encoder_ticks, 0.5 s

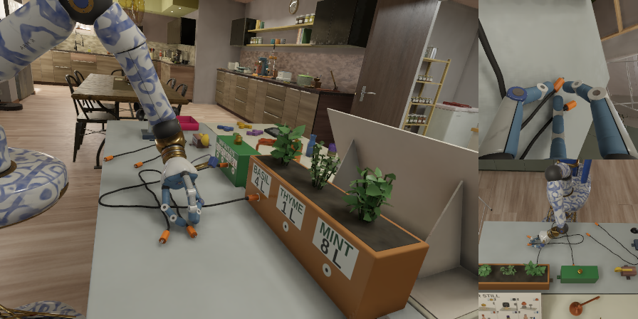R joints 11 46 22 112 91 -65 30, 537 -136 30, 22 -75 -62, -73 -55 40, 18, tips 0 -17 146, 15 8 146, -15 8 147. Torso joints 487. Base. Camera 487 -693 376, 24 91 -33, 97 -22 11
2169,2568,2295,3328,3083,1312,2386,18,0,-17,146,15,8,146,-15,8,147,487,0,0,2048

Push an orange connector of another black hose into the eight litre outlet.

2171,2588,2284,3324,3065,1320,2404,18,0,-18,147,14,8,147,-15,8,147,487,0,0,2048
